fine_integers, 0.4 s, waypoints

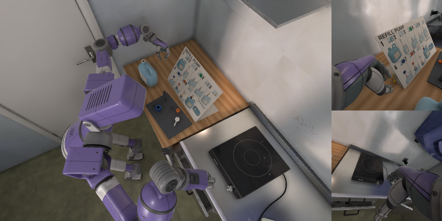R 491 -248 1157, 0 0 -100, 100 0 0, 96, tips 15 -12 123, 21 106 124, 4 106 125, -13 107 122. L 354 575 967, 2 -34 -94, -100 -7 1, 22, tips 15 -29 125, 24 -65 125, 6 -65 126, -10 -40 66. Base. Camera 412 -323 1870, -4 46 -88, 100 0 -5
49055,-24778,115694,22201,22209,13,9600,1494,-1203,12306,2112,10564,12424,395,10633,12532,-1255,10668,12163,35360,57514,96689,21070,-19559,3618,2153,1530,-2863,12484,2415,-6510,12530,592,-6521,12555,-996,-4043,6625,0,0,0

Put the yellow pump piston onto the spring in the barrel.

49042,-24796,115694,22204,22208,8,9600,1492,-1201,12307,2113,10562,12425,393,10631,12533,-1256,10666,12164,42485,56324,84932,19992,-20756,3967,2165,1545,-2863,12489,2417,-6504,12531,594,-6515,12558,-996,-3982,6552,-5,-3,0
